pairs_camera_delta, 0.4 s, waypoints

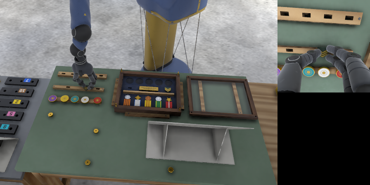R -300 -46 1386, -1 63 78, 100 6 -4, 13, tips 0 -19 177, 15 17 178, -15 17 179. Base. Camera 1094, 1 -63 -78

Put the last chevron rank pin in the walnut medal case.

position x=+5 y=-17 z=-22 rotation rx=+0.1 ry=-0.2 rz=+0.2 grip=-13 thumb thumb_x=+0 thumb_y=+25 thumb_z=-12 index index_x=+0 index_y=-18 index_z=-8 middle middle_x=+0 middle_y=-21 middle_z=-9 | base forward=+0 left=+0 turn_left=+0.0
